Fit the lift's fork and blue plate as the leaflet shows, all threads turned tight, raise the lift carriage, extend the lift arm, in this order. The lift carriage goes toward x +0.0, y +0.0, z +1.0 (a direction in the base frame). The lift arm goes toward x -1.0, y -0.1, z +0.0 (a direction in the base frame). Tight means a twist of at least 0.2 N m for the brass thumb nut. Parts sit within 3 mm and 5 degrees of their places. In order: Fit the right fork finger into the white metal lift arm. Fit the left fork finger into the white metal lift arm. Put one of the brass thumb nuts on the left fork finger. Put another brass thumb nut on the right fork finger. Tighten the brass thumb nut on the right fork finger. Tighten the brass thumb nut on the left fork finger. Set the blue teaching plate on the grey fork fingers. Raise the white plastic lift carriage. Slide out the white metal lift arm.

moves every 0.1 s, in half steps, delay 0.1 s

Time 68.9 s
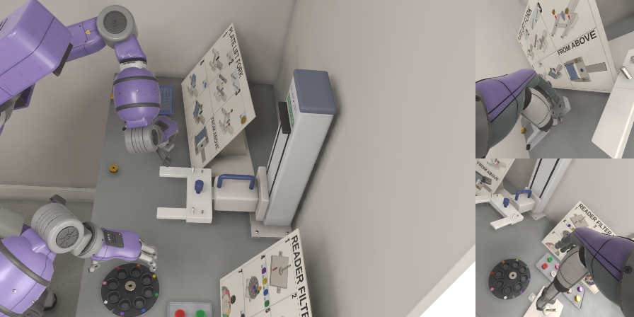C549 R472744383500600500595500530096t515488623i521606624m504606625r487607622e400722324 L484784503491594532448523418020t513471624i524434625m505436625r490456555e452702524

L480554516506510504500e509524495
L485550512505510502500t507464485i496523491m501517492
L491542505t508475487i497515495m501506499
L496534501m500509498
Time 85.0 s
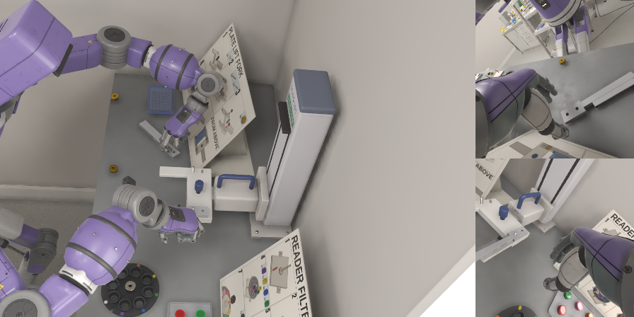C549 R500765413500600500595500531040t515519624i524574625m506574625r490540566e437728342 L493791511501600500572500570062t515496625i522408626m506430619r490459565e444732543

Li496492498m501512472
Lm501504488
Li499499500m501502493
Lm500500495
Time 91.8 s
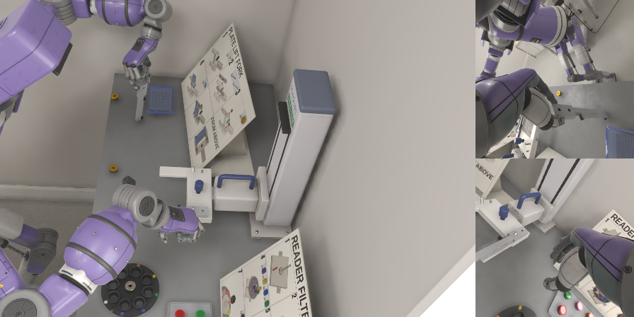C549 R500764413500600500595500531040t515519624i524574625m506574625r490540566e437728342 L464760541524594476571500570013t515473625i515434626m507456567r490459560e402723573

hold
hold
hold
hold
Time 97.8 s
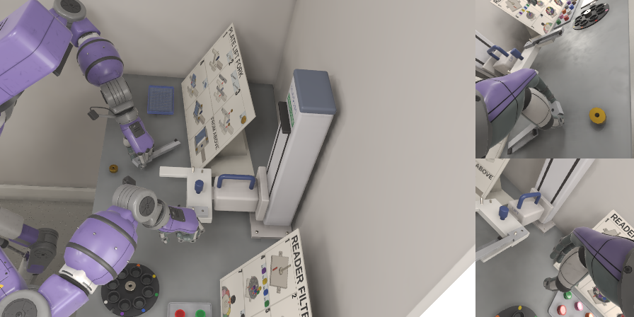C549 R500765413500600500595500531040t515519624i524574625m506574625r490540566e437728342 L466797494501600502430499571013t515473625i515434625m507456567r490459560e407731570

L497520499
L499514498
hold
Lt500495499i501504499r500500499
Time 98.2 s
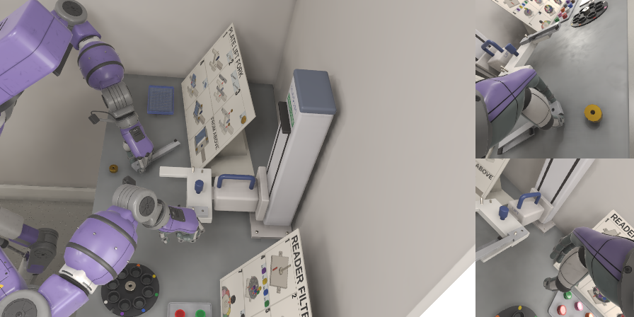C549 R500765413500600500595500531040t515519624i524574625m506574625r490540566e437728342 L466801494500600500430500571013t515473625i515434625m507456567r490459560e408733570

Lt500498500i500501500
Lt500501500i500499500r500500501
Lt500501500i500499500r500500501
Lt500502500i500498500
Lt500503500i500498500
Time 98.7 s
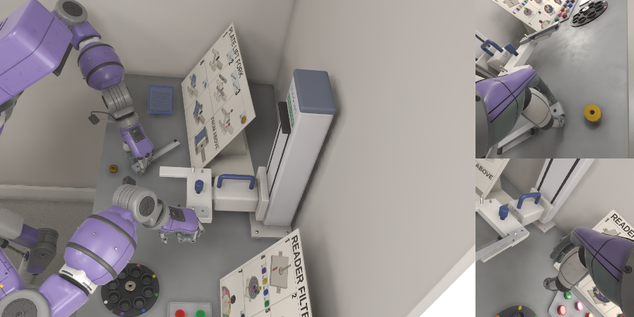C549 R500765413500600500595500531040t515519624i524574625m506574625r490540566e437728342 L466801494500600500430500571015t515474625i515432626m507456567r490459560e408733570

Lt500506500i500495500m500500501r500500501
Lt500508500i500492500m500501503r500501503
Lm500500505r500501504
Lm500500505r500501504
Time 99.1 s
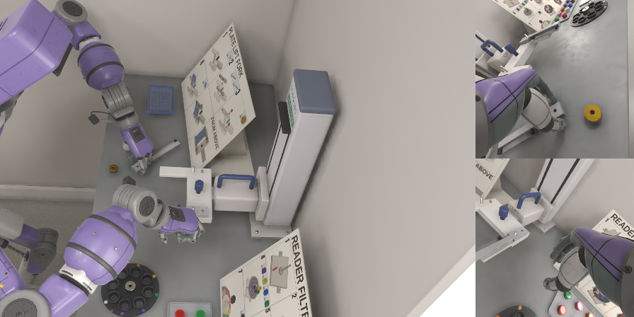C549 R500765413500600500595500531040t515519624i524574625m506574625r490540566e437728342 L466801494500600500430500571025t515481625i515426626m506457569r490459562e408733570

Li500499500m500499504r500500503
hold
hold
L500490500
L500476500
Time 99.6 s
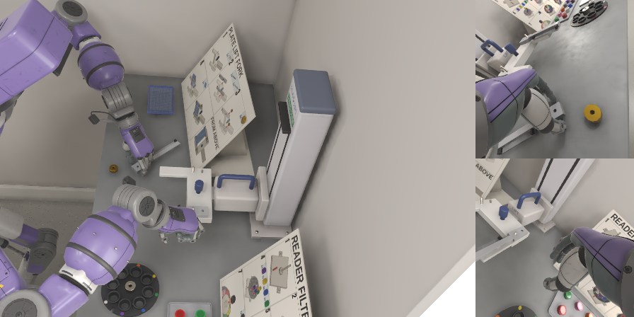C549 R500765413500600500595500531040t515519624i524574625m506574625r490540566e437728342 L466801494500600500430500571028t515483625i515423626m506456574r490460566e408733570

L500460500
L500450500
L500452500
L500460500
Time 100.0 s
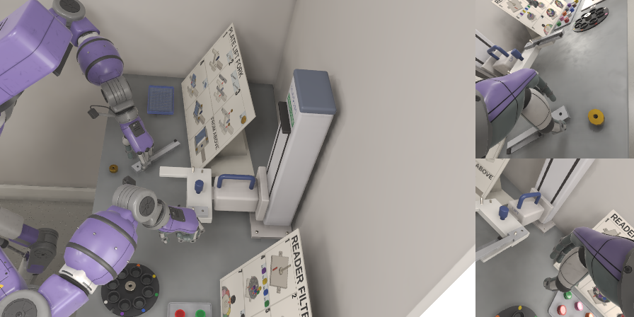C549 R500765413500600500595500531040t515519624i524574625m506574625r490540566e437728342 L466794494500600500430500571028t515483625i515423626m506456574r490460566e406731571

L500478500
hold
hold
hold
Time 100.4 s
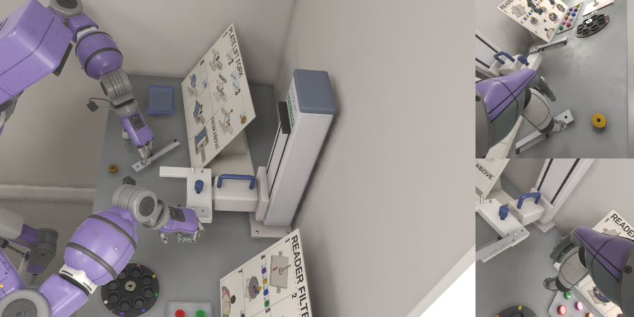C549 R500765413500600500595500531040t515519624i524574625m506574625r490540566e437728342 L466789494500600500430500571028t515483625i515423626m506456574r490460566e406729571

Li500499500m500500501
Lt500507501i501491501m499499512
Lt500517501i504482501m498486535
Lt500524499i507476499m499464547
Lt500522497i506484498m501443537
Li505489497m502451516
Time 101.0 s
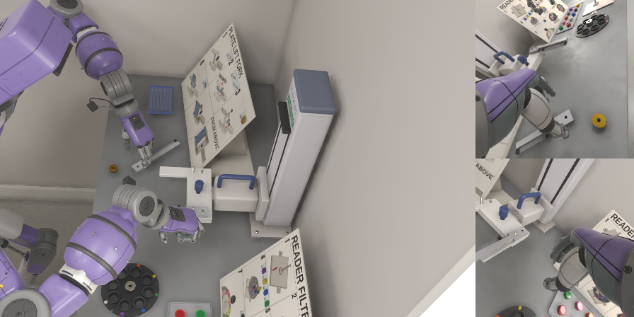C549 R500765413500600500595500531040t515519624i524574625m506574625r490540566e437728342 L466789494500600500430500571059t515499626i519406627m505444609r490460566e406729571

hold
Lm500489499
hold
hold
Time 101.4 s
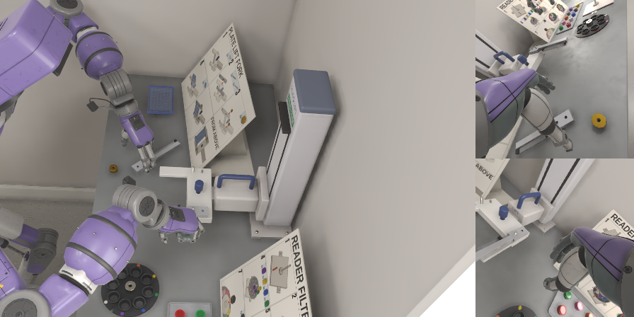C549 R500765413500600500595500531040t515519624i524574625m506574625r490540566e437728342 L466789494500600500430500571096t515512623i524395624m506395625r490460566e406729571

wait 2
L503502503t500492501i500507501m500503500
L507502506t500487501i500514501m500509500
L507502508498500501500t500484501i500516501m500512500
L505502509497500499500t500487500i500514500m500512500
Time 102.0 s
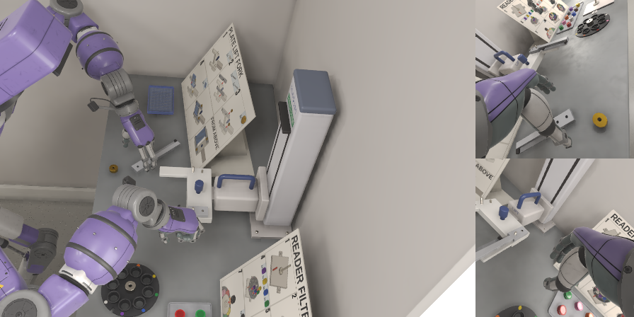C549 R500765413500600500595500531040t515519624i524574625m506574625r490540566e437728342 L466789494500600500430500571091t515505624i524402625m506397625r490460566e406729571

L505504509t500487500i500514500m500512500
L505504509499500498500t500487500i500512500m500512500
L507502508t500493500i500506500m500512500
L507502508499498498500t500496500i500503500m500511500
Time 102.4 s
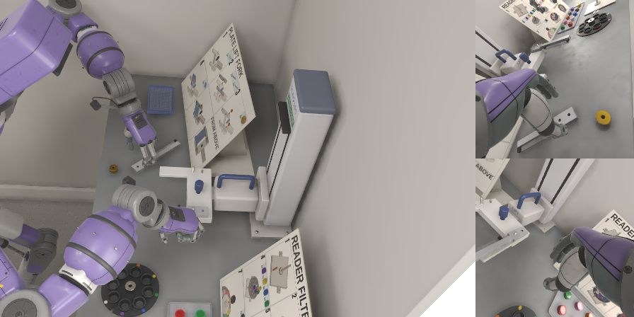C549 R500765413500600500595500531040t515519624i524574625m506574625r490540566e437728342 L468790496501600499430501571057t515488624i524420625m506413625r490460566e405730571

L507502508t500497500m500505500
L505502509497500499500t500501500m501500500
L505502509t501491499i500505500m500503499r500500499
L507504508t500499500i500501500m500502500r500500501
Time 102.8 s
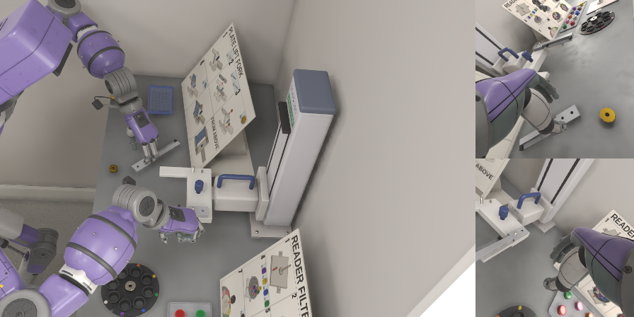C549 R500765413500600500595500531040t515519624i524574625m506574625r490540566e437728342 L469790497502600498429503571046t515484624i524423625m506422625r490460566e404730572

L507504506499500498500t500492499i500503500m500504499r500500499
L505502507t500503501i500498501m500500501r500500501
Li500498500
L501500502i500498500
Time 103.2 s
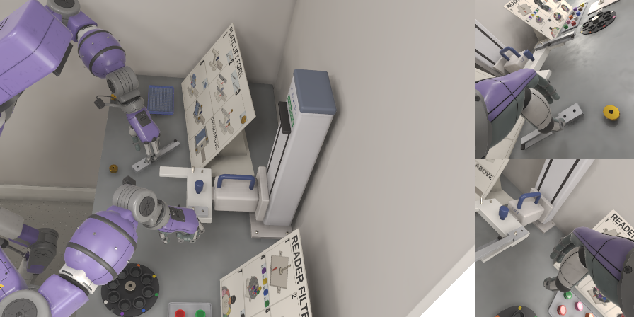C549 R500765413500600500595500531040t515519624i524574625m506574625r490540566e437728342 L470791499503600497430504571038t515479624i524426625m506425625r490460565e403730572

hold
hold
L502518499
L503534497t500496500i500502500m500503500
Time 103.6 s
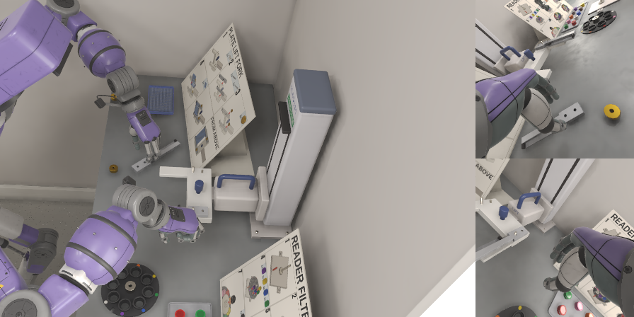C549 R500765413500600500595500531040t515519624i524574625m506574625r490540566e437728342 L470791499503600497430504571044t515482625i524424625m506424626r490460566e403730572

L503542497t500494500i500505500m500506500
L502540499t500493499
L500534500499498498500t500494499i500505500m500506499
L499526498t500495500i500505500m500506500
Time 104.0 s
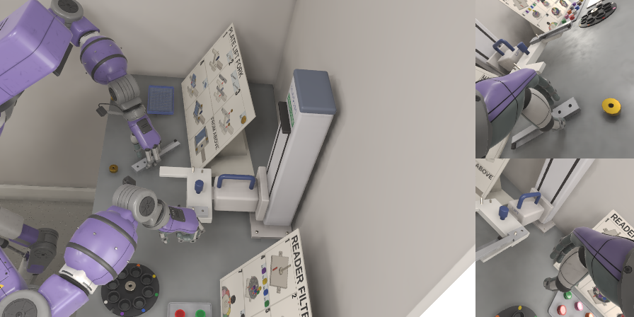C549 R500765413500600500595500531040t515519624i524574625m506574625r490540566e437728342 L471799499503600497430504571033t515476624i524428625m506429626r490460566e405732571

L502514499m500505500
L502508499t500502500i500505500m500505500
Li500505500m500501500
Li500505500
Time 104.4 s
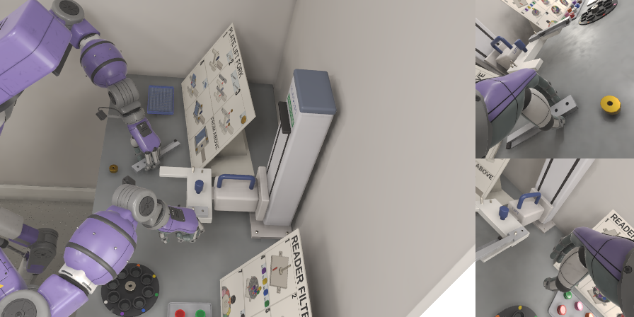C549 R500764413500600500595500531040t515519624i524574625m506574625r490540566e437728342 L471801498504600497429505570026t515475624i524434625m506434626r490460566e405733571

Lt500499500i500500499m500501499
Lt501484497i499506498m500508497r500500498
L501502502t502470491i498513496m499515494r500500497
L506482500500490500500t504461484i497518494m499518492e501490502
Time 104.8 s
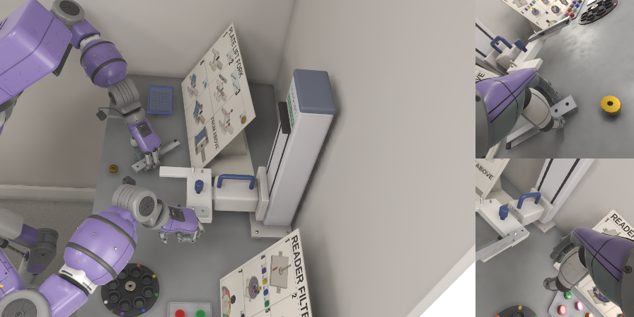C549 R500765413500600500595500531040t515519624i524574625m506574625r490540566e437728342 L471802498503600497429504570024t515474624i524436625m506436625r490460565e406733571

L513458495500478500500t504463484m499518492r500500497e504486500
L521426488500458500500t504463483i498519493m499520491r500500497e514484497
L530406484502442499500t504463484i498520493e533484490
L536400482501432497500r500500497
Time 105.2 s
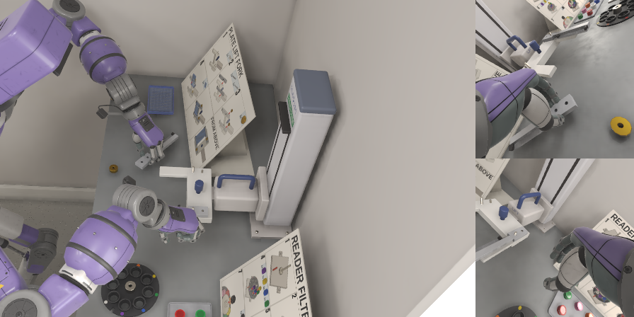C549 R500764413500600500595500531040t515519624i524574625m506574625r490540566e437728342 L474791497503600498416504554022t516472624i524436625m505436625r490459561e407731571

L538410481502432499500
L538426481502430499500
L538446481502430499500r500499497
L538466481503430501500e593490440
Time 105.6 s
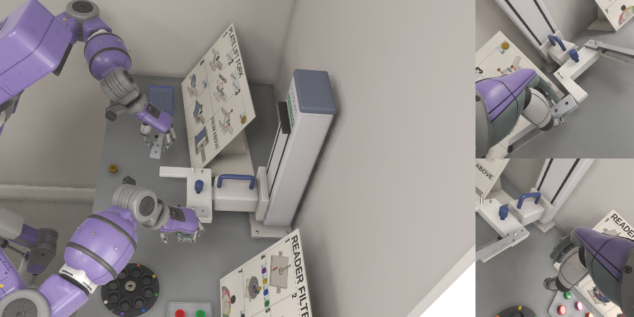C549 R500765413500600500595500531040t515519624i524574625m506574625r490540566e437728342 L482774493504600500400504508022t516473624i523436625m505436625r490459559e420729565

L538482481503430501500e593490429
L537492480504430500500t503463483r500499499e588494422
L537500480505432502500e580498418
L537500480503432503500e572480413
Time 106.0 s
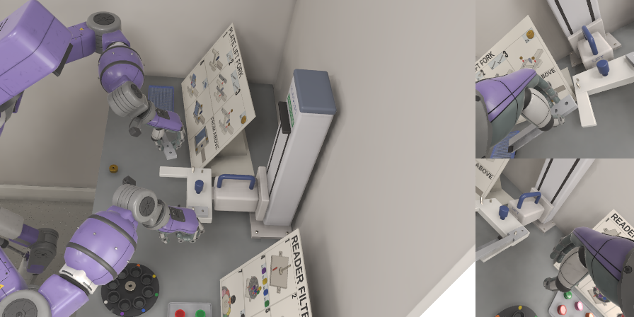C549 R500765413500600500595500531040t515519624i524574625m506574625r490540566e437728342 L489771490503600503409504460022t516473624i523436625m505436625r490458556e437727552

L536502482503432503500e561460417
L538500481503432501500e553446414
L538502481503430501500e547450410
L537500484503432501500e537450411
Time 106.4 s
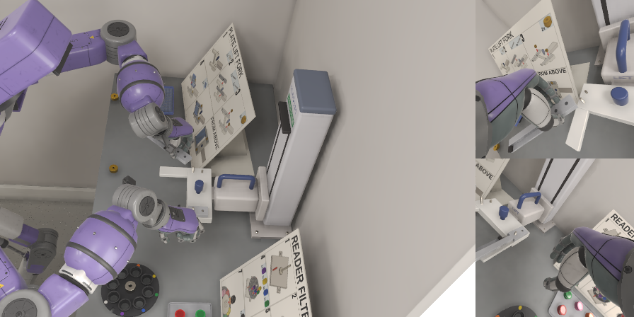C549 R500764413500600500595500531040t515519624i524574625m506574625r490540566e437728342 L497771486499600505438503422022t516473624i523436625m505436625r490458556e450721534

L537504484503432501500e531456407
L539502483501432502500e526466405
L536506482501434502500e522480404
L527516488501450502500t502463484r500499500e515504426
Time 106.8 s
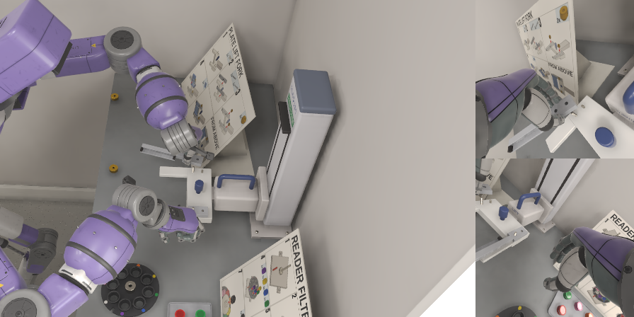C549 R500765413500600500595500531040t515519624i524574625m506574625r490540566e437727342 L504772482495600505482504402022t516473624i523436625m505436625r490458556e457712515

L521522492500468500500e510516452
L508520499500484500500
hold
L500500500
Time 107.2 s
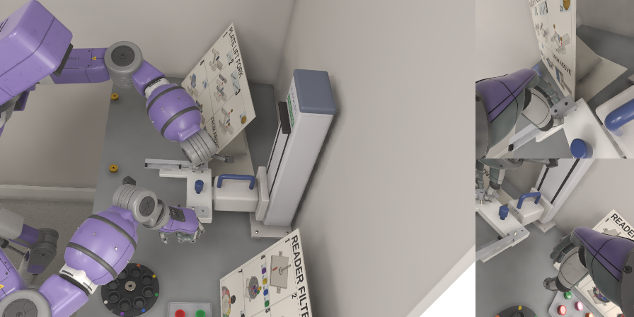C549 R500765413500600500595500531040t515519624i524574625m506574625r490540566e437728342 L508776481493600504504504400022t515473624i523436625m505436625r490457556e459714504

hold
L500500500502502499500
L500500500504504499500
L500500500506506498500
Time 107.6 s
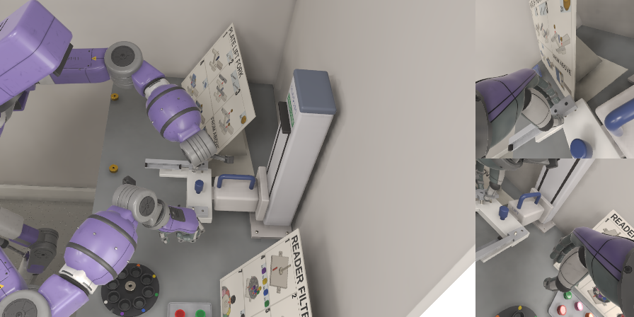C549 R500765413500600500595500531040t515519624i524574625m506574625r490540566e437728342 L508776481494600505503505400022t515473624i523436625m505436625r490457556e459714504

L500502500
L500506500
L500508500
L500510500
